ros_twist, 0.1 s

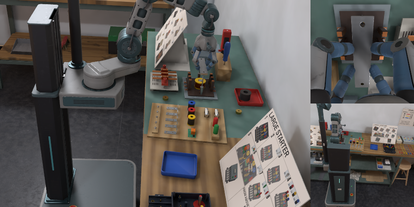R 551 90 138, -1 0 -100, -68 73 1, 47, tips 0 -32 156, 33 0 157, 0 33 157, -33 0 156. Base. Camera 216 -1570 1017, 6 83 -55, 100 -3 6

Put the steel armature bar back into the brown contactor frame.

twist: {linear: {x: 0.001, y: 0.001, z: -0.040}, angular: {x: 0.00, y: 0.00, z: 0.00}}
gripper: {position: 0.032}
thumb: {thumb_x: 0.000, thumb_y: 0.000, thumb_z: 0.000}
index: {index_x: 0.000, index_y: 0.000, index_z: 0.000}
middle: {middle_x: 0.000, middle_y: 0.000, middle_z: 0.000}
ring: {ring_x: 0.000, ring_y: 0.000, ring_z: 0.000}
cmd_vel: {linear: {x: 0.000, y: 0.000}, angular: {z: 0.00}}
